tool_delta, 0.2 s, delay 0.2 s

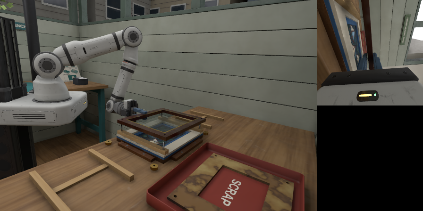R -53 266 809, 78 -3 -63, -1 -100 3, 17. Base. Camera 351, 1 26 97, 100 -5 0

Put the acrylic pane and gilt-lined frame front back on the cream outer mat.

R500497500499500501483 B500500500
